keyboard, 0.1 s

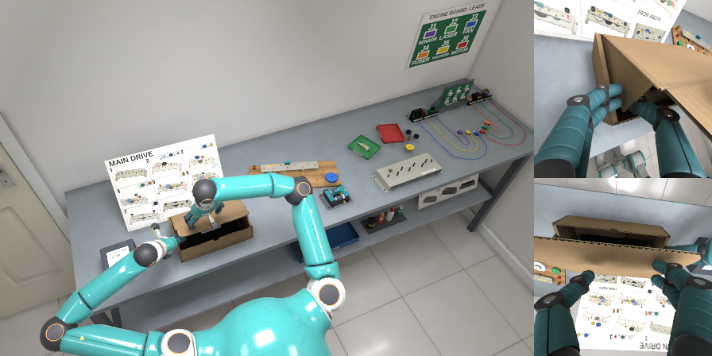R -202 1122 785, -13 95 27, -85 3 -53, 80, tips 0 -49 146, 12 48 146, -12 48 147. L -311 1233 768, 20 70 68, 92 -37 11, 0, tips 0 8 145, 12 -8 146, -12 -8 147. Base. Camera 1345, 1 76 65, 100 -1 0

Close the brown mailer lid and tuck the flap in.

R> d1 f1 s2 L> thumb 0 10 7 index 0 -4 1 middle 0 -6 3
